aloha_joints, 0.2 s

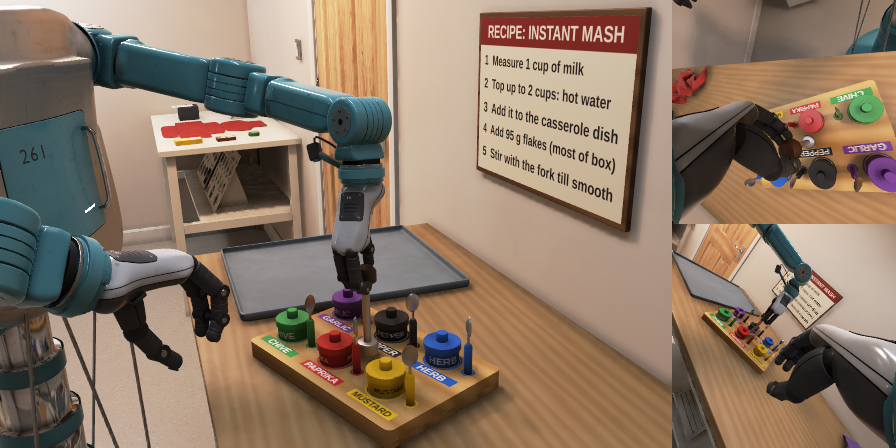R joints 64 75 -73 97 133 -41 -67, 476 -301 232, 18 30 -94, 47 81 34, 28, tips 15 26 125, 24 68 125, 6 69 125. L joints 82 -2 -83 35 83 -77 -62, 578 54 168, 13 45 -88, 10 88 47, 29, tips 15 -25 124, 24 -70 125, 6 -70 125. Torso joints 382. Base. Camera 762 -817 530, -24 92 -31, 97 23 -5
[1.435, -0.040, -1.450, 0.610, 1.455, -1.337, -1.091, 0.31, 0.015, -0.025, 0.124, 0.024, -0.070, 0.125, 0.006, -0.070, 0.125, 1.118, 1.307, -1.268, 1.686, 2.319, -0.723, -1.172, 0.29, 0.015, 0.026, 0.125, 0.024, 0.068, 0.125, 0.006, 0.069, 0.125, 0.382, 0.000, 0.000, 0.000]

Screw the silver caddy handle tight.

[1.436, -0.037, -1.452, 0.610, 1.509, -1.412, -1.618, 0.15, 0.015, -0.039, 0.120, 0.023, -0.063, 0.124, 0.006, -0.063, 0.123, 1.119, 1.308, -1.268, 1.687, 2.318, -0.723, -1.170, 0.29, 0.015, 0.025, 0.125, 0.024, 0.068, 0.125, 0.006, 0.069, 0.125, 0.382, 0.000, 0.000, 0.000]
